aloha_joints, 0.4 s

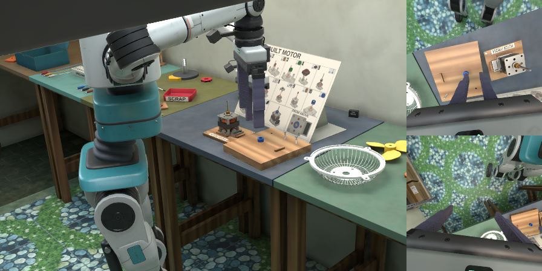R joints 0 111 17 118 -63 95 -148, 330 -386 319, 0 0 -100, 0 100 0, 128. L joints 92 28 -105 97 -89 77 -89, 457 106 101, -1 0 -100, -38 93 1, 32. Torso joints 402. Base. Camera 46 -1541 771, 13 91 -39, 98 -17 -6
[1.608, 0.487, -1.827, 1.687, -1.560, 1.336, -1.560, 0.25, 0.008, 1.933, 0.303, 2.055, -1.106, 1.659, -2.584, 1.00, 0.402, 0.000, 0.000, 0.000]

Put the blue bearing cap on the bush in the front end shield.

[1.535, 0.374, -1.841, 1.547, -1.600, 1.286, -1.572, 0.25, 0.008, 1.933, 0.303, 2.054, -1.105, 1.660, -2.584, 1.00, 0.402, 0.000, 0.000, 0.000]
